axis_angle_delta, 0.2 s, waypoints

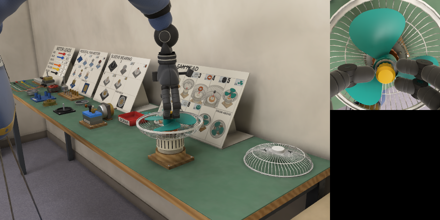R 668 -372 159, 0 0 -100, -24 -97 0, 29, tips 0 -27 159, 15 25 160, -15 25 160. Base. Camera 278 -1352 490, 34 90 -28, 93 -37 -4

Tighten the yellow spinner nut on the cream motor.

position: 0.1 0.0 0.0; rotation: 0.00 0.00 1.00 40.8; gripper: 2.3; thumb: 0.0 0.5 0.0; index: 0.0 -0.5 0.0; middle: 0.0 -0.5 0.0
base: 0.0 0.0 0.0
